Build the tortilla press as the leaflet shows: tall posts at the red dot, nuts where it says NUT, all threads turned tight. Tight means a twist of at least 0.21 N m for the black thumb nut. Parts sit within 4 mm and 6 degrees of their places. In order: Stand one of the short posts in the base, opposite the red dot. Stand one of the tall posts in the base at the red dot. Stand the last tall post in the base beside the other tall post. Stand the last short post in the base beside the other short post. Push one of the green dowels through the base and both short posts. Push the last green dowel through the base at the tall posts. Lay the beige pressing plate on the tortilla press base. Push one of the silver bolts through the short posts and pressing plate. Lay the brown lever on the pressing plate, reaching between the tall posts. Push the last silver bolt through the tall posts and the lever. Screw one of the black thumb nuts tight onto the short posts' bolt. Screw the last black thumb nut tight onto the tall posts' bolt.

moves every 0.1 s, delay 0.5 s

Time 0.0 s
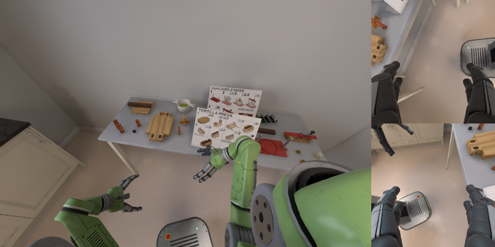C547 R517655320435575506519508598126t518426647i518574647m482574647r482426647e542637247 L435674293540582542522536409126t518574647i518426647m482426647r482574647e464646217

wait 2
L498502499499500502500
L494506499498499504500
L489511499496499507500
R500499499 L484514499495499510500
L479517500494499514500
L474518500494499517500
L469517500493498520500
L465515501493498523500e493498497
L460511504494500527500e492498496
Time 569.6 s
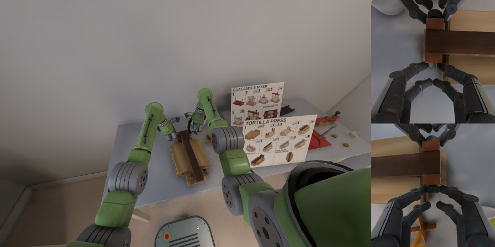C547 R509662379475594479470513595024t518480648i518520647m482513645r482487645e535596315 L478662370529595509530500405019t518517647i518482647m482492643r482508644e452607286

R501501494538500513500t501497499i500504500m500509502r500489502 Lt500491497i499515494m500505498r500495498
R500501495538500512500i500501500m500508501 Lt500490496i499517493m500507497r500493497
R500501496535500511500m500505501r500495501
R500502497529500509500t500501500i500499500 Lt500491497i499516494m500503499r500498499
R500503497522500507500r500498500 Lt500492497i499515494m500501500r500499500
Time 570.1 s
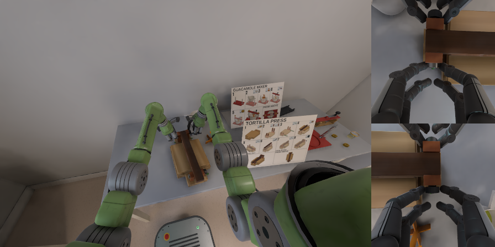C547 R509661380467595502470487595029t518477648i518522647m482514645r482487645e538606301 L479662370529595509530500405019t518517647i518482647m482490644r482510644e453607286

R500502498513501504500 Lt500493497i499514495r500500501
R500501498506501502500 Li499513495m500500501
Lt500493498i499512496r500501501
Lt500493498i499512496m500499500r500501500
Li499512496
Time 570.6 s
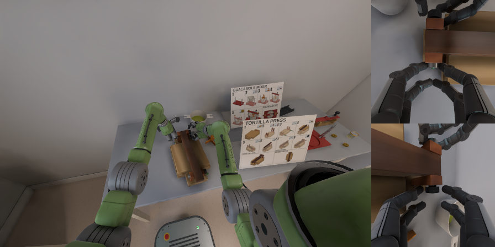C547 R509661380450568554478430568035t519474647i518525646m482524646r482476646e543626269 L478662370529595509530500405018t518516647i518482647m482493643r482506643e452607287

Lt500494498i499511496m500499500r500501500
Lt500495498i499509497m500498501r500502501
Lt500494498i499510496r500501500
Li499511496m500499500
Lt500493498i499511496m500501500
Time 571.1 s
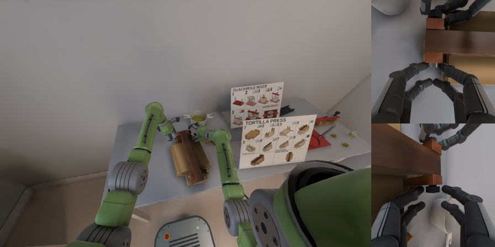C547 R509661380449559563482421559034t518475647i518525647m482524646r482475646e543630263 L478662370529595509530500405019t518517647i518483647m482492644r482508644e452607287

Li499512495m500502499r500499499
Lt500492497i499513495m500503499r500497499
Li499513495m500502499r500498499
Lr500499500
Li499512496
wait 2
Li499512496m500499500
Lt500493498i499512496
Li499512496
Li499512496
hold
Li499511496r500501500
Rt500503499i500498500m500499500r500502500 Lt500493498m500499501r500502501
R500499499499500500500t500506499i500495500m500496500r500505500 Lt500494498i499510497
R500499500498500500500t500506500
R499499500494500499500i500495500m500496500r500505500 Li499509497m500498501r500502501
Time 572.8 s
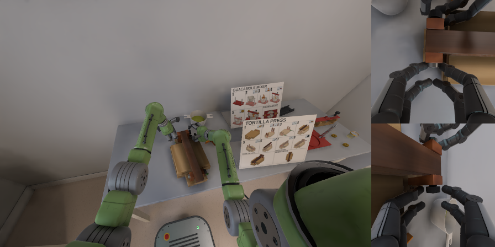C547 R509661380449559562482421559034t518475647i518525646m482524646r482475646e543630263 L478662370529595509530500405019t518517647i518483647m482492644r482507643e452607287

R499498500489500497500t500499500i500499500m500496500r500505500 Lt500495498i499508497
R499498501480500494500i500501500m500496500 Lm500497501r500503501
R498498501472500491500t500515494i500480492m500482493r500518493 Lt500496499i499507498
R498497502468500490500t500530486i500461479m500464480r500536479 Li499508497m500499500r500501500
R499497502467500490500t500539477i500450464m500455466r500545465 Lt500494498i499511496m500502499r500498499
R499496501466500489500t500535479i500456470m500469477r500531477 Lt500493498i499511496m500503499r500497499
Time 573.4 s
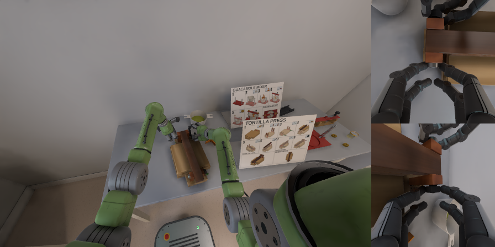C547 R509661380449563559481425564025t518480647i518521647m482520646r482480646e543629265 L478662370529595509530500405019t518517647i518483648m482490645r482510645e452607287

R499497501467500489500t500532483i500462478m500475484r500525484 Li499510496
R500496501471500491500t501529486i500467484m500479488r500521488 Lt500493497i499510496m500502499
R500496500478500493500t501528486i500470486m500480489r500520489 Li499509497m500500499
R500496499485500495500t501527487i500472488m500482490r500518490 Lt500494498i499508497m500499500r500501500
R500496498492500497500t501526487i500475490m500484491r500516491 Lt500493498i499510497m500499500r500500499
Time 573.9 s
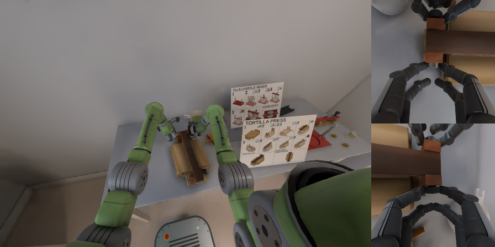C547 R509662380461590518473470592019t518481646i518516644m482505640r482496640e541615289 L478662370529595510530500405019t518518647i518483647m482489645r482511645e452607287

Rt501525488i500477491m500486492r500515492 Lt500489496i499515494m500505498r500495497
Rt501524489i500478492m500487493r500513493 Lt500488495i499516493m500507497r500493497
Rt500523489i500478492m500488494 Lt500487495i499517493m500507497
Rt500514495i500486496m500492497r500508497 Lt500489496
R500498498500500500500t500502499i500497499m500498499r500502499 Lm500504499
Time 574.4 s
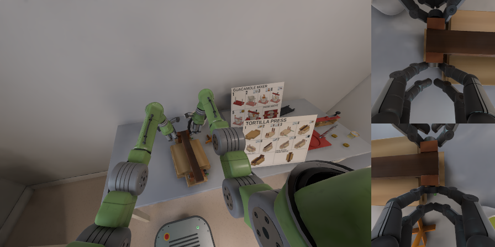C547 R509662379473594479472513595019t518480647i518515643m482505641r482495641e536596314 L479662369529595509530500405019t518518647i518483647m482490644r482509644e453607286

R500498498502500501500t500499500i500500499m500501500r500499500 Li499516494m500503499r500497499
R501498498506500502500t500499500i500501500r500499500
R501499497512500504500t500499500i500502500m500501500r500498500 Lt500490497i499514495r500498500
R500500496520500506500t500498499i500502500m500502499 Lm500502500r500499500
R500500495525500508500t500496499i500507501m500510502r500490502 Lt500491497i499513495m500501500
